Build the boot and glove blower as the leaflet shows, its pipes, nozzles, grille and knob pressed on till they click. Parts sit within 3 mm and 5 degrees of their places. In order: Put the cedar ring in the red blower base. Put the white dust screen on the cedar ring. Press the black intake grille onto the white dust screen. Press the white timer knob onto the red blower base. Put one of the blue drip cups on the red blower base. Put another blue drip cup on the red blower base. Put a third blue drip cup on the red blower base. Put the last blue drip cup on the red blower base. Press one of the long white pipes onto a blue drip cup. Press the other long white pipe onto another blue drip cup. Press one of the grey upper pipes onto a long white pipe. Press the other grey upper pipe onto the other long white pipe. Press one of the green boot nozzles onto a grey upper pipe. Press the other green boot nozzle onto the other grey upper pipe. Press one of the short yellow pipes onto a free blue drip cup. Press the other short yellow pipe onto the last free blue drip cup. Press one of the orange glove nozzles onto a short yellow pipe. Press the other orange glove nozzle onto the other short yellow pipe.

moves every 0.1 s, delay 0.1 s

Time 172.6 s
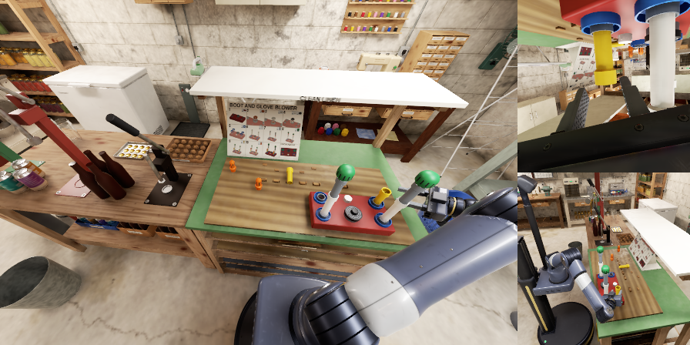C547 R631638348423535553451521415045e610572288

R487483510497483472500
R483486513497482473500
R479489515498480475500
R474493518498478476500
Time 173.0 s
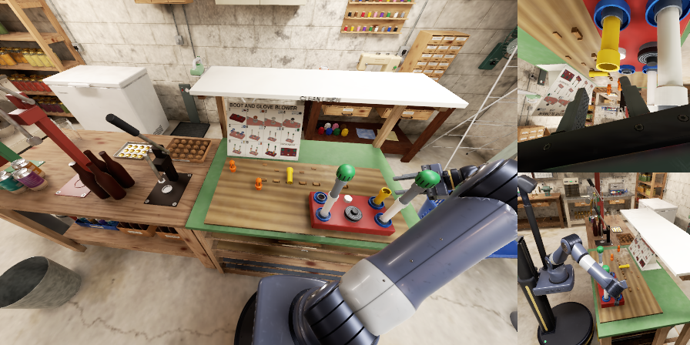C547 R625631353434568532486531406045e597559293

R470497521498477478500
R462503523498475480500
R456508525498474482500
R452512526498474485500
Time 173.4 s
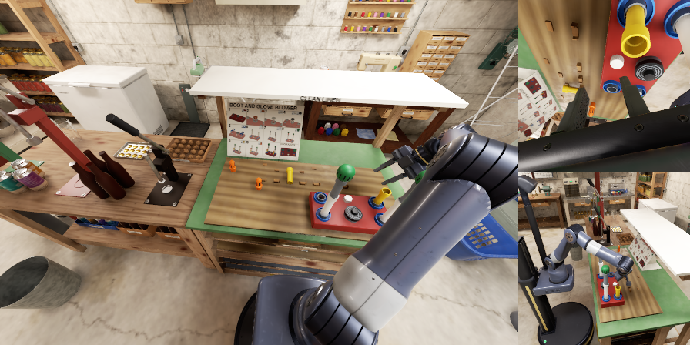C547 R612630362453588509530526408045e582552300

R451515525499475487500
R450517524500476488500
R449518524500476489500
R450518524501477491500
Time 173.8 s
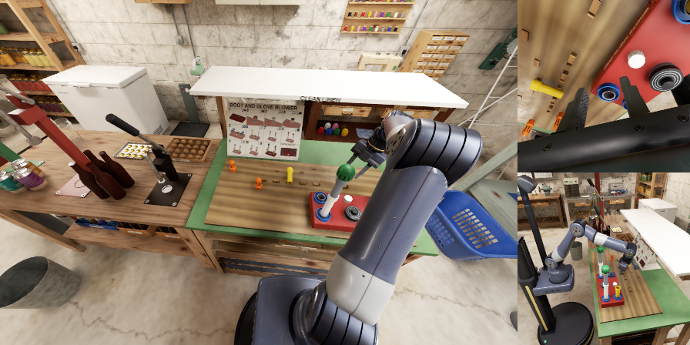C547 R591636374473596493567513427045e568551308

R449520525502478492500
R450520525502479493500
R449520526502479494500
R449519527503481495500
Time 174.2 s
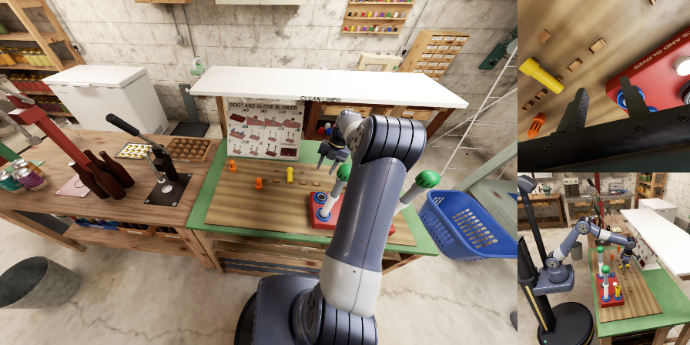C547 R572644384487598488587505450045e555554317

R451518528503483497500
R454517529503484498500
R460516527503487499500
R474517517502492500500
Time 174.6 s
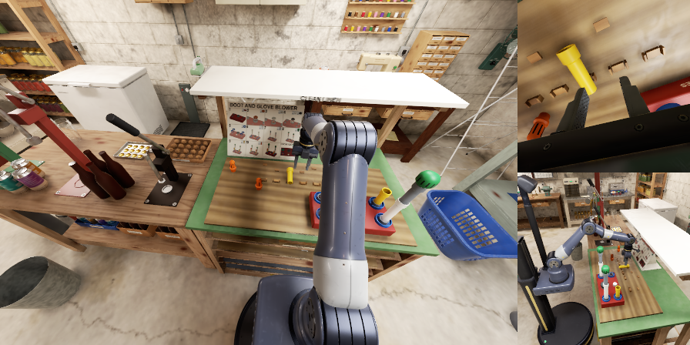C547 R547654398498599489598500480045e543562326

R487519507502496500500
R496513501
hold
hold
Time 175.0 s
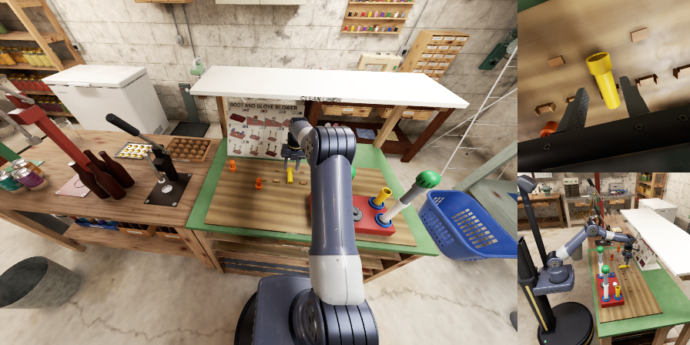C547 R540661403500600491599499488045e539567331

hold
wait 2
R502499499
hold
hold
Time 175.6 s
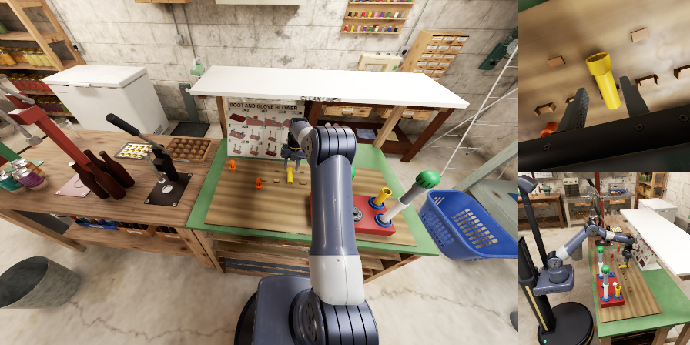C547 R540661403499600491599500488045e540567331

hold
R500509498
R500520497
R500524497
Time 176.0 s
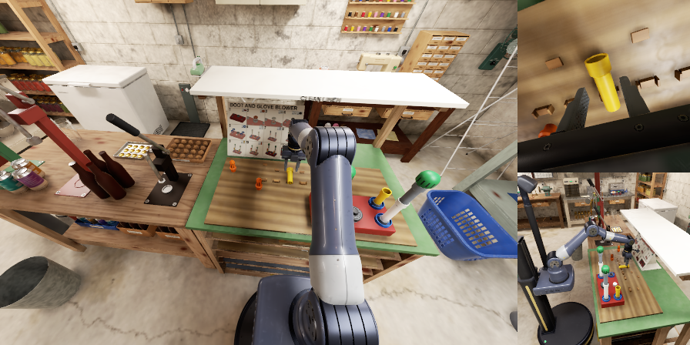C547 R540664403499600491599500488045e540568331

R500521497
R500517497
R500512498
hold
